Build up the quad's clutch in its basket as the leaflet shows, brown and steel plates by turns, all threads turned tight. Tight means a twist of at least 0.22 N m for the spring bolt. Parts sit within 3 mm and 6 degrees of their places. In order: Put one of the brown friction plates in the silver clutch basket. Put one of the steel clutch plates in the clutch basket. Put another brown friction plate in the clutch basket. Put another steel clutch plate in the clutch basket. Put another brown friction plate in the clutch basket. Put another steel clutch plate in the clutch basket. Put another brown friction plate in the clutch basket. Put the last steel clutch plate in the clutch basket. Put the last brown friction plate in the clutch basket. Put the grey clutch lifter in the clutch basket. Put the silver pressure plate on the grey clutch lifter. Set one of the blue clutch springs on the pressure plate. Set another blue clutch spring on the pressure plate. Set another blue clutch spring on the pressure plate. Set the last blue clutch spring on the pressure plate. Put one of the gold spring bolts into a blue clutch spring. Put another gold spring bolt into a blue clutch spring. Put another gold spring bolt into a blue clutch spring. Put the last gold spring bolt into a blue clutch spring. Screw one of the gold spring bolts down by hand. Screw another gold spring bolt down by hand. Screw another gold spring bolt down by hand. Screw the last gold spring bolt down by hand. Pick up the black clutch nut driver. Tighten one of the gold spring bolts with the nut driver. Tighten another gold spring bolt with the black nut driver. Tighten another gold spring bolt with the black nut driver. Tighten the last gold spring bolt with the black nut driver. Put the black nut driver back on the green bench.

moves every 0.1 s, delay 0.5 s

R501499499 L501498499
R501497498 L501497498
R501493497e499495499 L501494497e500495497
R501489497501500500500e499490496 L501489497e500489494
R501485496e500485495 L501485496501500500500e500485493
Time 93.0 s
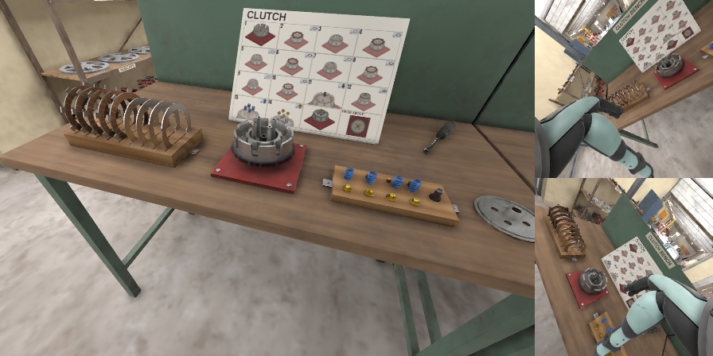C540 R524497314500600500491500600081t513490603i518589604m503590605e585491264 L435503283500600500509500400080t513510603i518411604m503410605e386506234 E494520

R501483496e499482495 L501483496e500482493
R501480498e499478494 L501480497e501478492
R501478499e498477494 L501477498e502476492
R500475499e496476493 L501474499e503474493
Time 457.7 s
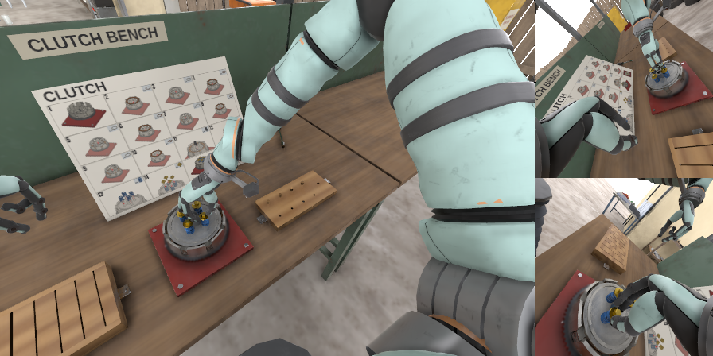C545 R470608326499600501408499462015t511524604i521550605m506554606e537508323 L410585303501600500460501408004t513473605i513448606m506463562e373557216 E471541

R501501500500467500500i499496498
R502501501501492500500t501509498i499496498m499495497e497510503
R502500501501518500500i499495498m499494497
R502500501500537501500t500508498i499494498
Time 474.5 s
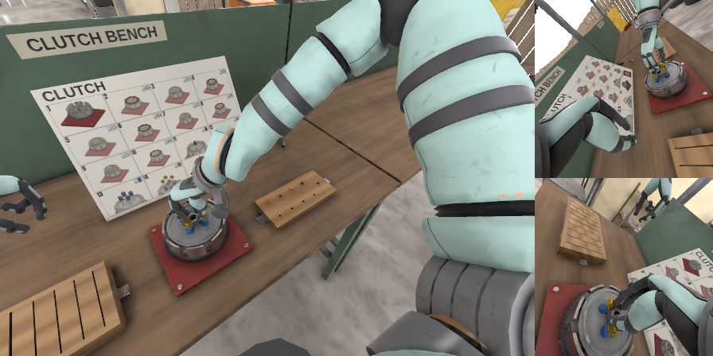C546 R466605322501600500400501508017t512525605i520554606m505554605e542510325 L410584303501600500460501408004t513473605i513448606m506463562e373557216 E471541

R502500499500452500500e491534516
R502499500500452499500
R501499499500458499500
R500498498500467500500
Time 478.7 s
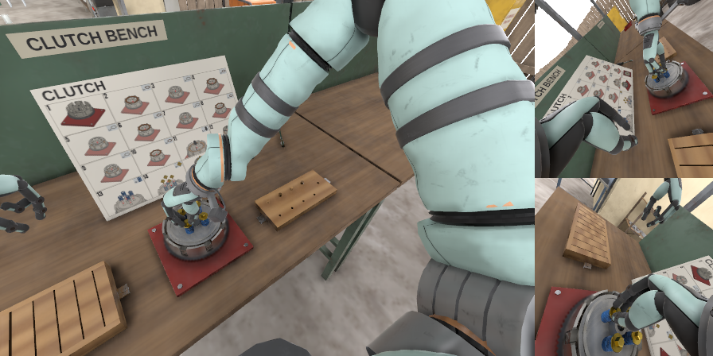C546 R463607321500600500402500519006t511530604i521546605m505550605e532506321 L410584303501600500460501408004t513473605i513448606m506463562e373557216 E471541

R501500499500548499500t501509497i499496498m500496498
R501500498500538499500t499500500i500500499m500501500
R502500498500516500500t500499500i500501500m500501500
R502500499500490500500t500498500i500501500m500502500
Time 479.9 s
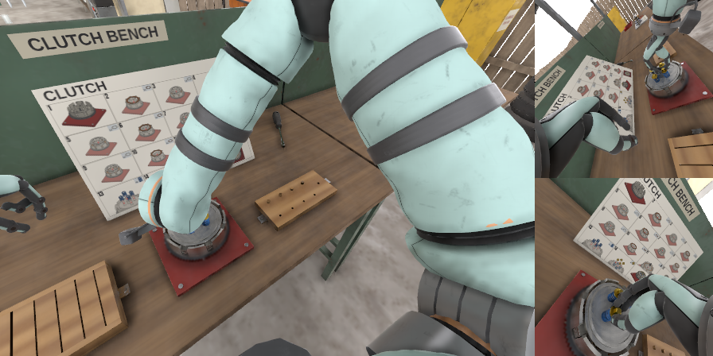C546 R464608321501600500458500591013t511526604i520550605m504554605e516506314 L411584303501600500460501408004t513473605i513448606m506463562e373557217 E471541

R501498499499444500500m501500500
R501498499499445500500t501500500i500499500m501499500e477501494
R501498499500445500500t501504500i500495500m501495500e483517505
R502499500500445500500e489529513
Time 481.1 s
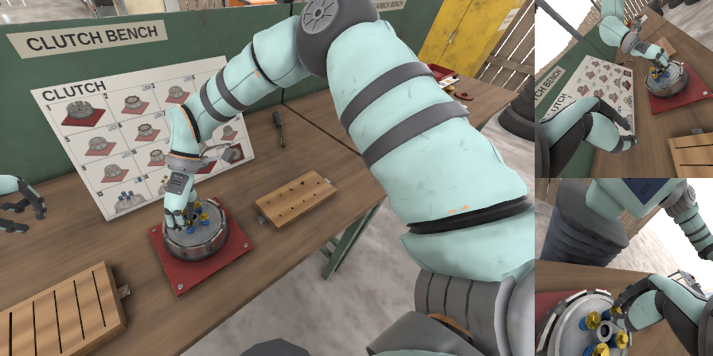C546 R464607320500600500479500402009t513527604i520548606m505550607e522519324 L411584303501600500460501408004t513473605i513448606m506463562e373557216 E471541

R502500500500553500500t502512496m499491496
R502500500500555501500t502514496i499493498m500490496
R501500500499556501500t503515495m500490495
R501500499499555500500t503516494i498492497m500489495
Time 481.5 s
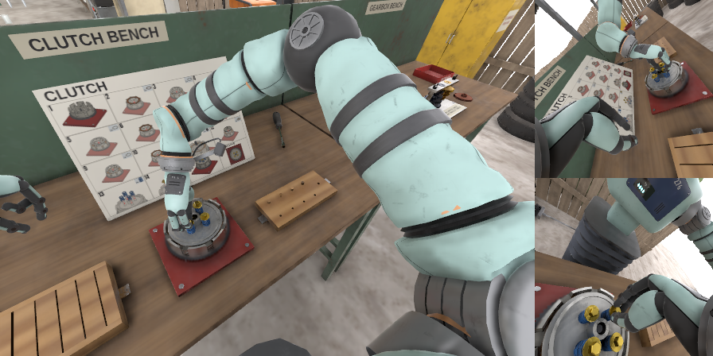C545 R464608321500600500487500401007t512529604i520547605m506550606e520524325 L411585303501600500460501408004t513473605i513448606m506463562e374557217 E471541

R501500499499555500500t503517494
R502500499500556500500t503518493i498492497m499488494
R502500499500556499500
R501500499500555499500
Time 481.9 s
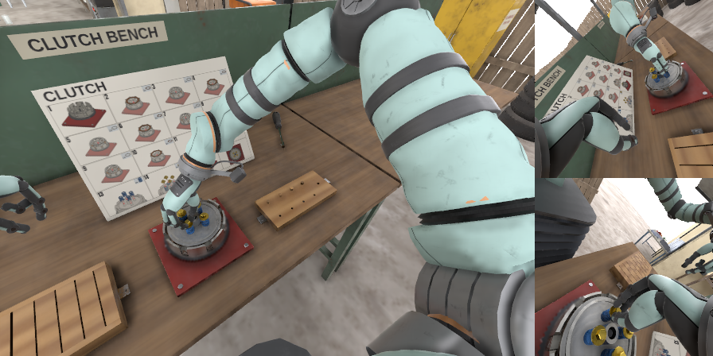C545 R463608321500600501420500440006t512529604i520547605m505549606e532516327 L410585303501600500460501408004t513473605i513448606m506463562e373557216 E471541

R501499499500555500500e473501489
R502499499500555500500e477509496
R502500499500555499500t504519493
R502500499500555499500t504518493m499489494
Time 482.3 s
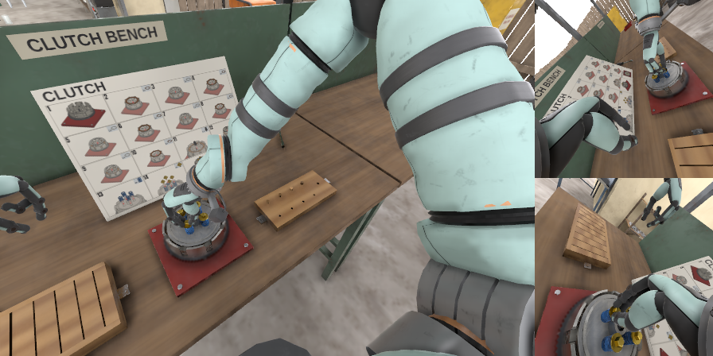C546 R463608321499600500402500519006t512529604i520546605m506549607e533507321 L410584303501600500460501408004t513473605i513448606m506463562e373557216 E471541

R502500498500549499500t501509498i499497499m499495498
R502500498500539500500t499500500i500501500m500501500
R502500498500524500500t500499500
R502500498500510500500t500498500i500502500m500501500
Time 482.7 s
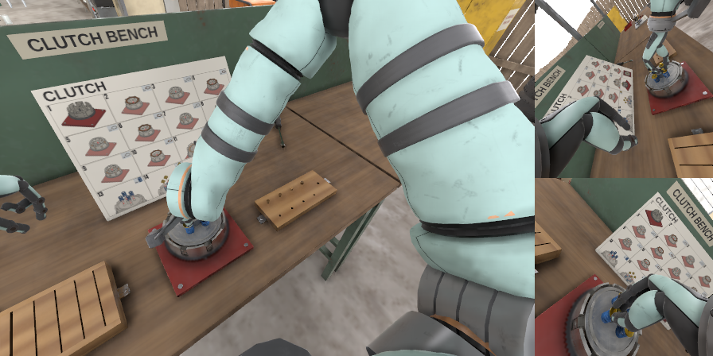C546 R463608321499600500448500585006t512529604i520545605m506549606e522506317 L410584303501600500460501408004t513473605i513448606m506463562e373557216 E471541

Rt500497500i500502500m500501500
Rt500496500i500504500m500503500
Rt501495500i500507500m500505499
R503499500500495499500t501497500i500508500
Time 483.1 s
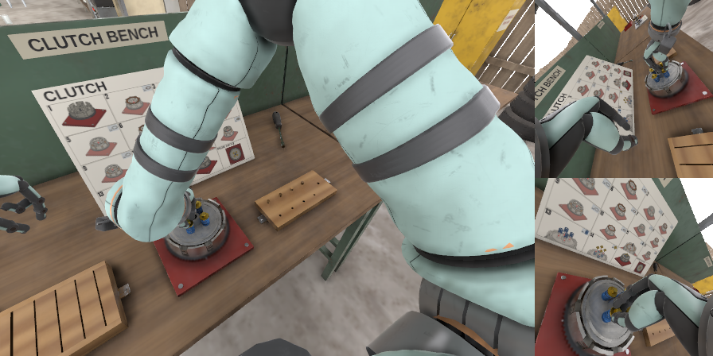C545 R463608321500600500511500599007t512529604i520546605m506551607e507505305 L410585303501600500460501408004t513473605i513448606m506463562e373557217 E471541

R503499500500483499500t501500500m499502499
R503499500500469500500i500502500m499499499
R503499500500456501500i500499500m500498500
R502499500500449501500m500498500
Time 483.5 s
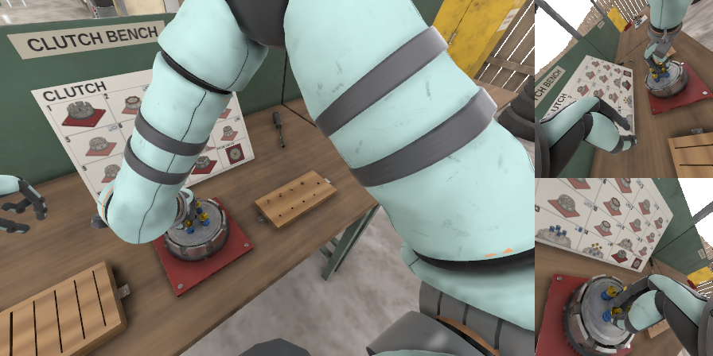C546 R463608320499600500515500599013t512526604i520549605m506553606e505505303 L410584303501600500460501408004t513473605i513448606m506463562e373557216 E471541

R502498500500446500500
R502498500500445500500
R501499499500446501500
R501499499500446501500
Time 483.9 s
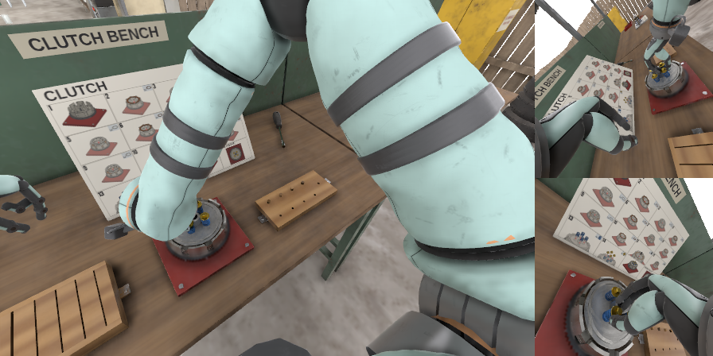C545 R464608321500600500480500598018t513524604i520555605m505556605e510505308 L411584303501600500460501408004t513473605i513448606m506463562e374557217 E471541

R501499500500446500500
R500498500499445500500
R500498500499445500500e481504497
R501498500500446500500t500504500i500496500m500495500
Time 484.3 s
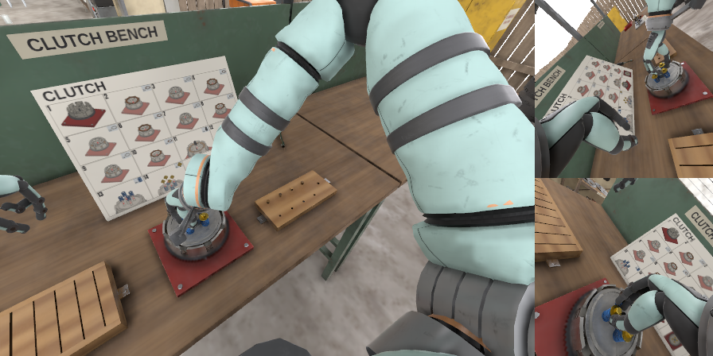C546 R463608320501600500415501552017t513525604i520554605m505554605e529509322 L410584303501600500460501408004t513473605i513448606m506463562e373557216 E471541

R502499500500446500500e485524509
R501499500499446500500t500499500i500496500m500495500e484531511
R501499501500446500500i500496500m500495500e479533508
R501499501500451500500i500496500m500499499
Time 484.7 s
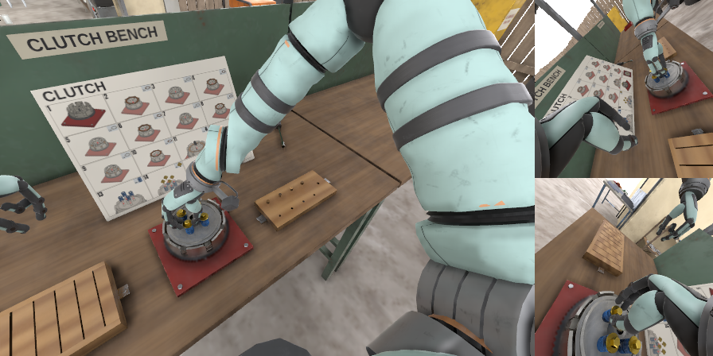C546 R463608320500600500404500471017t513525604i520554605m505554605e532508322 L410584303501600500460501408004t513473605i513448606m506463562e373557216 E471541

R501500500500461499500i500496500
R501500499501479500500i500495500m500499499
R501499500501506500500i500495500
R501500500500528500500t500501500
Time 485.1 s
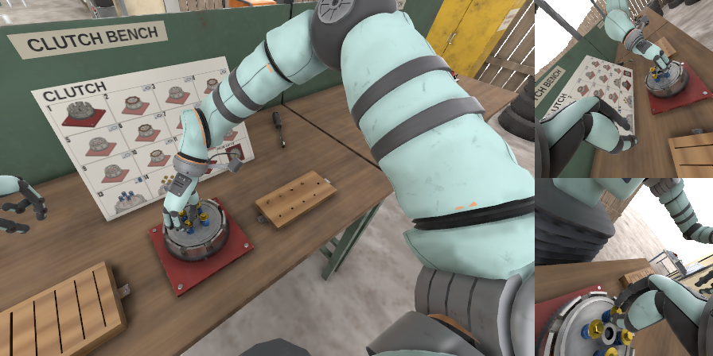C546 R464608320500600500457500410011t513526604i520550605m505551606e526517325 L410584303501600500460501408004t513473605i513448606m506463562e373557216 E471541

R501500500500544501500t501508498i498497498m500496498
R501500501500553501500t501515496i498495497m500493497
R500500501500555500500t502519493i497493496m499490495e525478498
R500499501500556500500t501516494
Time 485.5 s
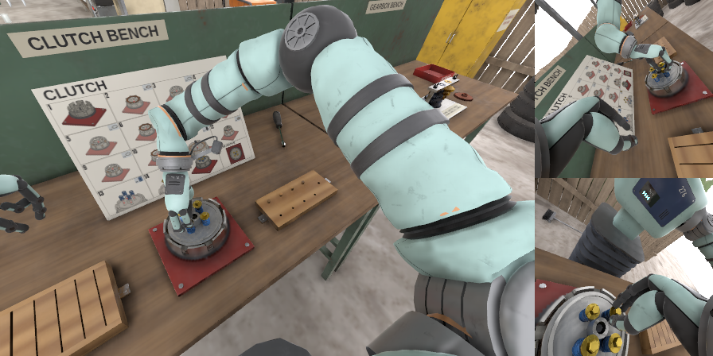C546 R464607320500600500500500400011t513524604i521546606m505550605e519524325 L411584303501600501460501408004t513473605i513448606m506463562e374557216 E471541

R500499501500556500500
R500499501500555500500
R500499502500555500500
R501499502500555500500
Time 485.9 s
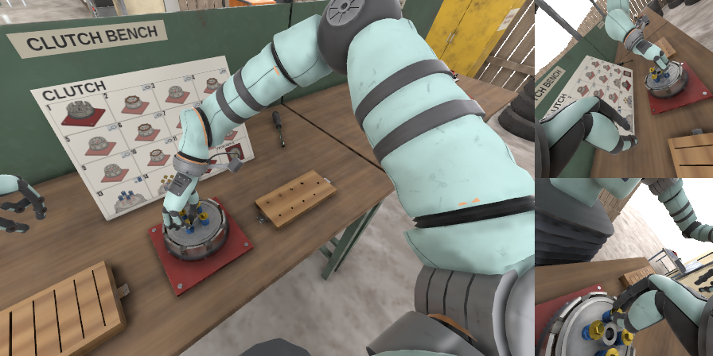C546 R464608320500600500438500422006t513529603i520545605m506551605e529519327 L410584303501600500460501408004t513473605i513448606m506463562e373557216 E471541

R501499501500555500500
R501499501500554500500e472497487
R502499501501553500500e473505492
R503499501501554500500e468505488
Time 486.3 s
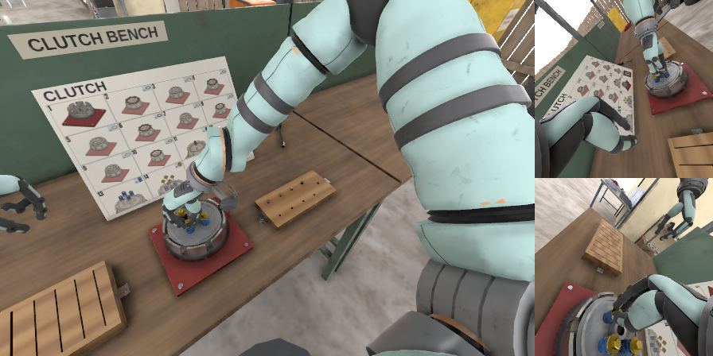C545 R463608320500600500400500494006t514530603i520545605m504551605e534509324 L410584303501600500460501408004t513473605i513448606m506463562e373557217 E471541

R503499501500554500500
R503499500500549500500t500513495i498492497m500491496
R503499499500539500500t499507498i499498499m500496498
R503499499500521500500t499498500i500505500m501501499
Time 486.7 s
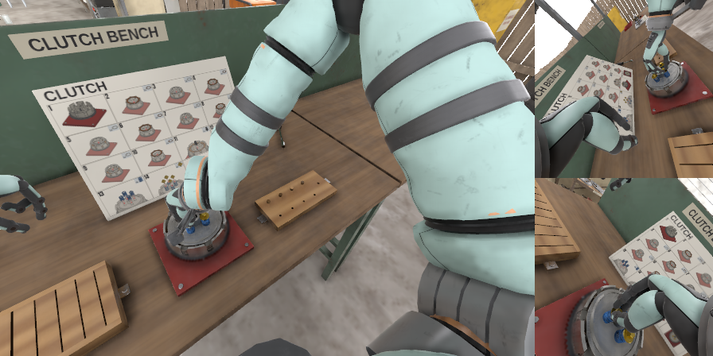C545 R463608321500600500429500571006t514530603i520545605m504551605e526505318 L410585303501600500460501408004t513473605i513448606m506463562e374557217 E471541

R503499499500494500500t498495501i501508500m501503499
R503499500499471500500t498494501i500509500m501503499
R502499500499456500500t498495501m500503500
R501499499500448501500t499498500i500502500
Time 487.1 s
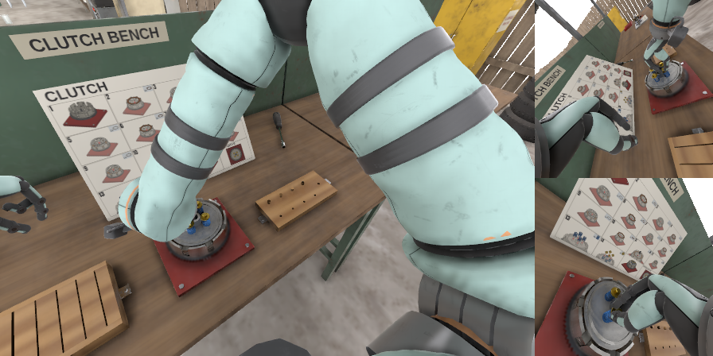C545 R464608321500600500499500600006t514530603i520546605m504551606e511506309 L411585303501600500460501408004t513473605i513448606m506463562e374557217 E471541

R501499499500445501500
R501499499500445500500e546512527
R501499499500445500500
R501498499499445501500e521500506
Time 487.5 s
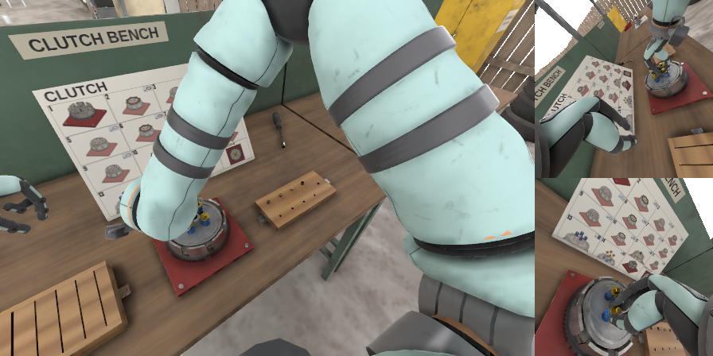C545 R464608321501600500481500598016t513525604i520554605m505553605e511506309 L411585303501600500460501408004t513473605i513448606m506463562e374557217 E471541

R501498499499445501500
R502498499500445500500
R501498500500445500500
R501498500499445500500t500504500i500496500m500496500
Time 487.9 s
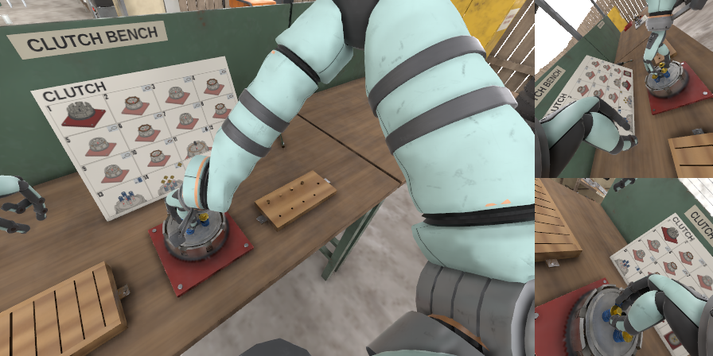C546 R463608320501600500415501552018t512524604i520554605m505555605e530510322 L410585303501600500460501408004t513473605i513448606m506463562e373557216 E471541

R501499499499445500500e485526510
R502499500500445500500t500504500i500496500m500496500e489535515
R503499502500446500500t500499500i500496500m500496500
R502499501500451500500i500496500m500496500
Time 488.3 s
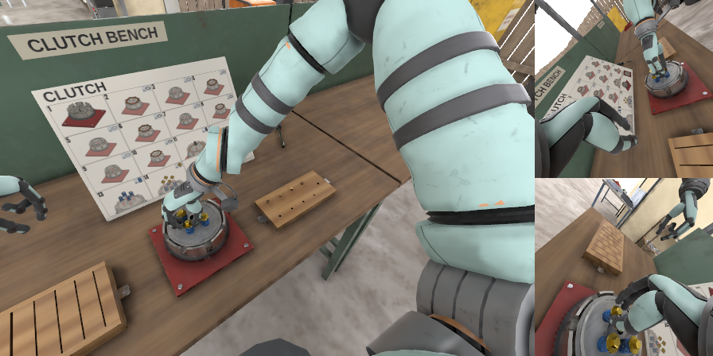C545 R463608320500600501404500472018t512524604i520554605m505555605e533509323 L410585303501600500460501408004t513473605i513448606m506463562e373557216 E471541

R501499499500461500500i500495500m500499499
R501500499500479500500i499495500m500500499
R502500499500505500500i499494500
R502500500501528500500t501502500i499498500m500499500
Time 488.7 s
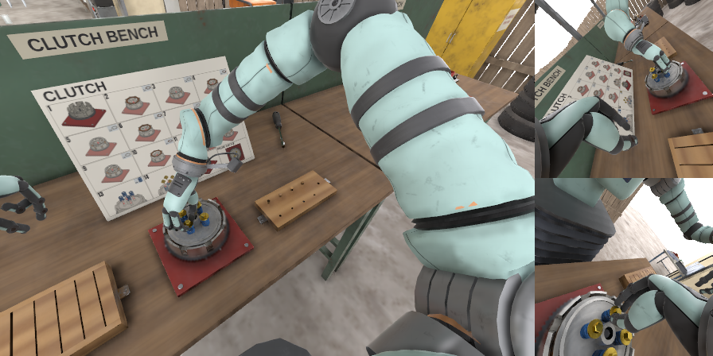C546 R464608320500600500457500410011t513528604i520550605m505552605e526517325 L410585303501600500460501408004t513473605i513448606m506463562e373557216 E471541

R501500501500545500500t501510498i499496498m500495499
R501500501500553501500t502516495i498493496m500492497
R500500500500555501500t502517494i498492496m500491496
R500500500500556500500
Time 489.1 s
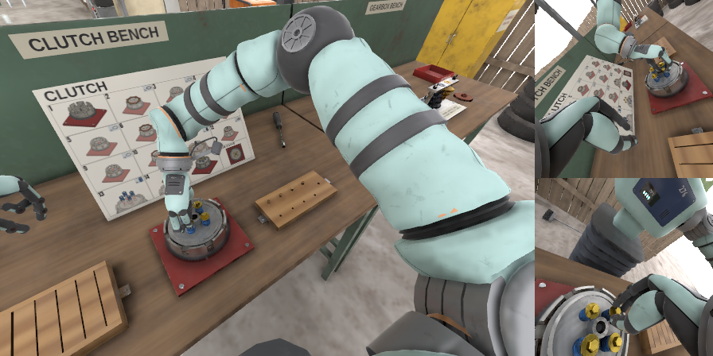C545 R464608321500600500500500400011t512525604i520546606m505551605e518524325 L411585303501600501460501408004t513473605i513448606m506463562e374557217 E471541

R501500501500556500500
R501499501500556501500
R501499501500556500500
R501500501499555500500e488490490
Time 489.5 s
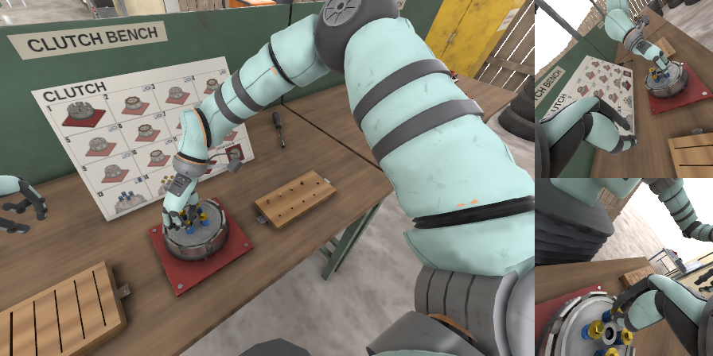C545 R463608320500600500438500421006t513530604i520545605m505551606e528518327 L410584303501600500460501408004t513473605i513448606m506463562e373557217 E471541

R502500500500555500500
R502499500500554500500e474498489
R502499500500554500500e472504491
R502500500499554499500
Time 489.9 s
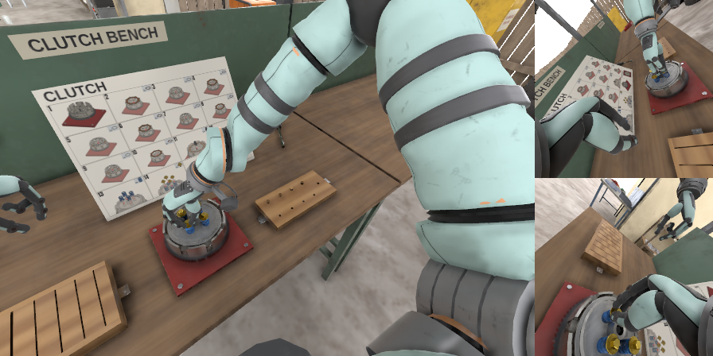C545 R463608321500600500400500494006t513529604i521545605m506551605e534509324 L410585303501600500460501408004t513473605i513448606m506463562e373557217 E471541

R502500500499554499500
R502500499500550500500t501514495i498493497
R502500498500540500500t500507498i499499499m499496498
R502500498500526500500t499499500i500506500m499501499
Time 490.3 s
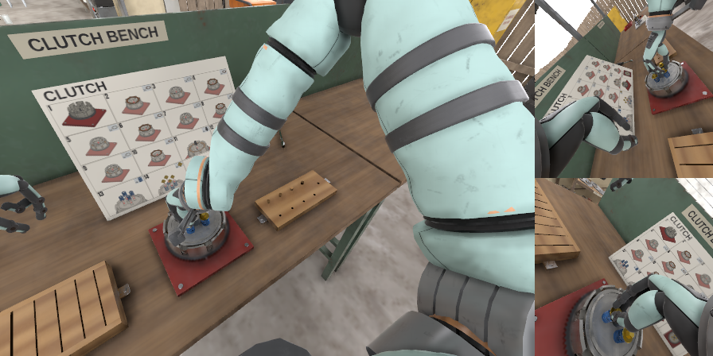C545 R463608321499600500429499570006t514529604i520545605m506550605e527506319 L410584303501600500460501408004t513473605i513448606m506463562e373557217 E471541

R502500498500512500500t499495501i500508500m500503500
Rt499494501i500509500m500503500
R502499500t499494501i500507500
Ri499503500
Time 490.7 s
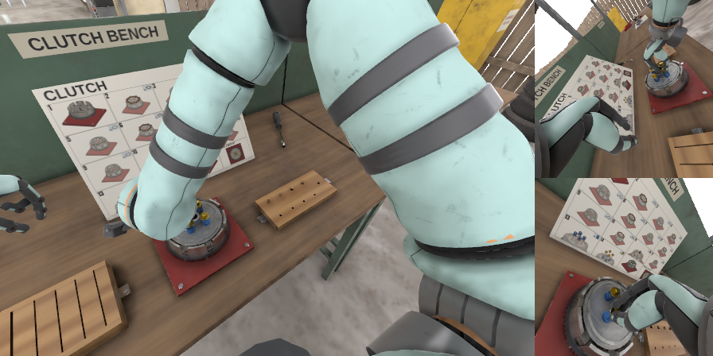C545 R464608321500600500499500600006t514530604i521545605m506551605e510505308 L411584303501600500460501408004t513473605i513448606m506463562e374557217 E471541

R501498500500494501500t500499500
R500498500500482501500t500501500i500499501
R501499500500469500500
R502499500500456500500i500499500
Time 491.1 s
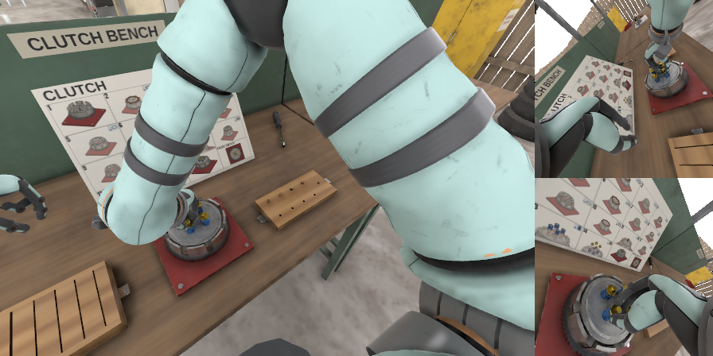C546 R464608320501600500516500599015t513526604i520553605m505554605e505505303 L411584303501600500460501408004t513473605i513448606m506463562e373557217 E471541

R502499499500448500500
R502499499499446500500
R502499500499446501500
R502499500500446501500e538509519
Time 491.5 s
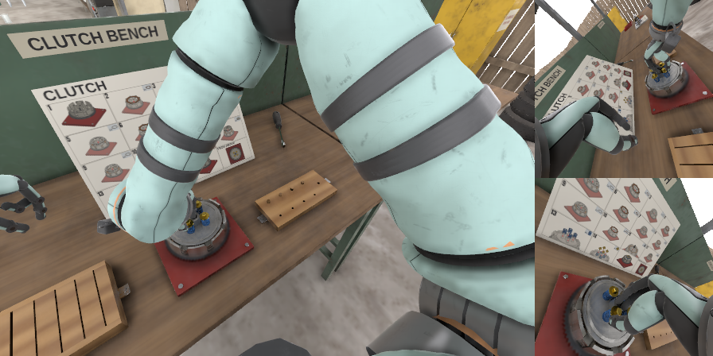C546 R464608321500600500496500600018t513524605i520555605m505554605e508505305 L411584303501600500460501408004t513473605i513448606m506463562e374557216 E471541

R501499499500446501500
R500498499500445500500
R500498500500445500500
R500498500499446500500
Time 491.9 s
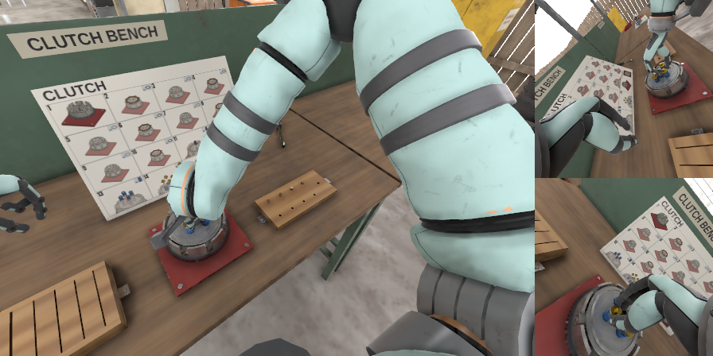C546 R463608320501600500427501568017t513525605i520554605m505554605e525508319 L411584303501600500460501408004t513473605i513448606m506463562e373557216 E471541

R501498499499446500500t500506500i500496500m500495500e482514503
R501498499499446500500e487526511
R502499501500446500500t500501500i500495500m500494500e484532512
R502500501500446500500i500495500m500494499e478533508
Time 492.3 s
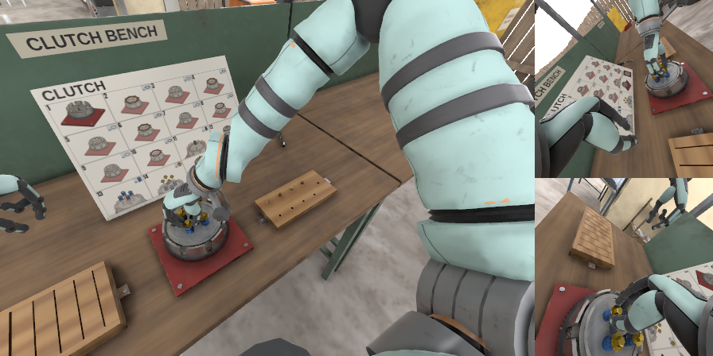C546 R463608320500600501400500492017t513525605i520554605m505554605e534509323 L410584303501600500460501408004t513473605i513448606m506463562e373557216 E471541

R501500500500451499500i500495500m500498499
R501500500500461499500i500495500
R501500499500479500500i500494500
R501500500500505500500t500504499i500497499m500497499
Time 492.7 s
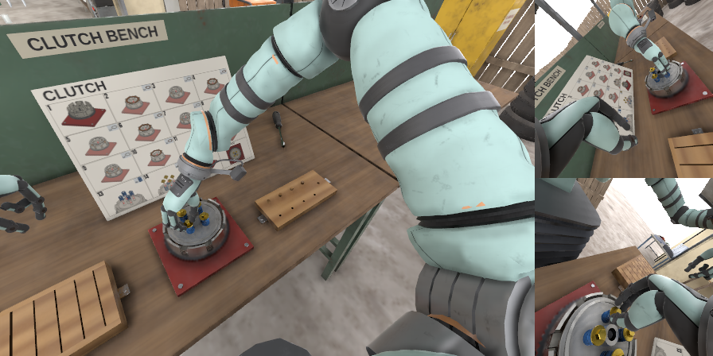C546 R464608320500600500439500421011t513528605i520551605m505551606e528514324 L410584303501600500460501408004t513473605i513448606m506463562e373557216 E471541

R501500501500528500500t501510497i499496498m500494498
R501500501501544501500t501511497
R501500500501553501500t501510497i498496498m499493497
R500500500500556500500t501510497i498495498m499492497
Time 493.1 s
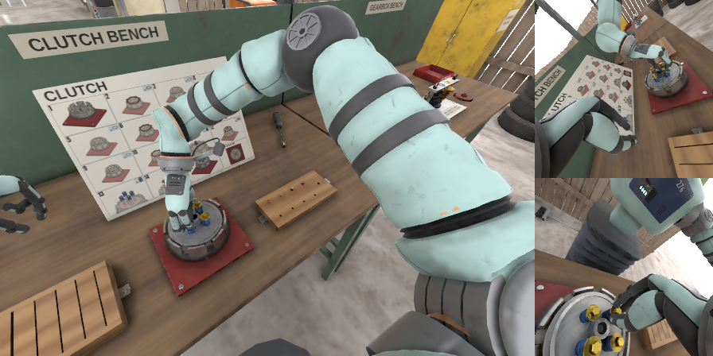C545 R464608321500600500501500400010t513526605i520547606m505551606e519524325 L411585303501600500460501408004t513473605i513448606m506463562e374557216 E471541

R500500500499556500500t501511497i498494498
R500500501499555501500t501512496
R501500501500555501500
R501500500500556500500t501514495i499493497m500492496
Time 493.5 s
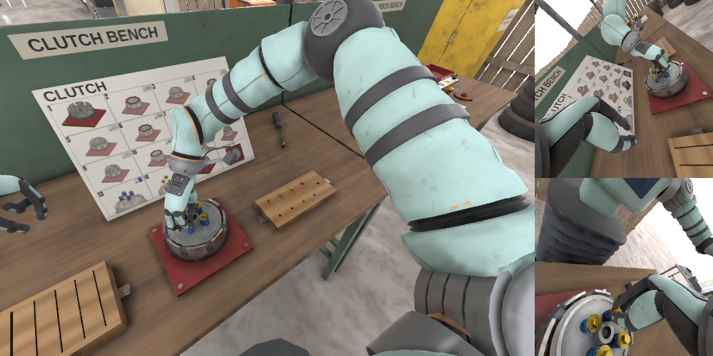C545 R464608321500600501456501410006t513530604i520546606m506551606e525521327 L411584303501600500460501408004t513473605i513448606m506463562e373557217 E471541

R501500500499556500500t501515494i498491496m500490495e485489488
R501500500500555500500
R501499500500555499500t502517494m499489495e472496487
R501499500500556500500t502518493i498491496e472507493
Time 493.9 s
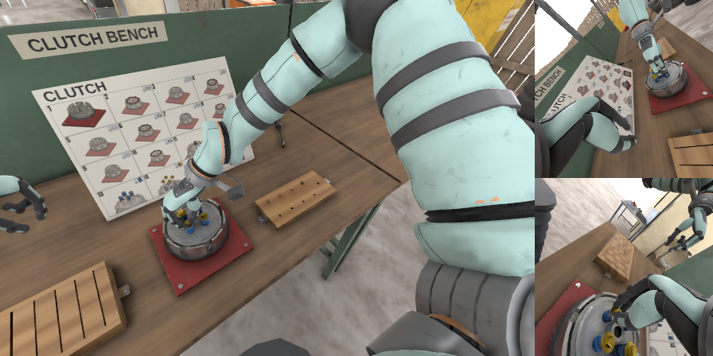C545 R463608321500600500404500473006t513530604i520546606m505550606e534512325 L410584303501600500460501408004t513473605i513448606m506463562e373557217 E471541

R502500500500556500500
R503500500499555499500
R502500499500550499500t501511496i498495498m500494497
R502499499501541500500t499501500i499500500m501500500
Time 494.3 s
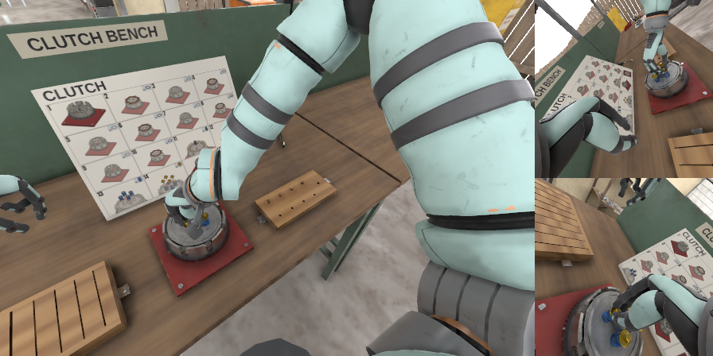C546 R463608321499600500415499553005t512530604i520546605m505550606e529506319 L410584303501600500460501408004t513473605i513448606m506463562e373557216 E471541

R502499498500522500500t500499500i500501500m500501500
R502500499500495500500t500498500i500502500m500502500
R503500500500472500500t500497500i500502500m500502500
R502500499500457500500t500497500i500503500m500503500
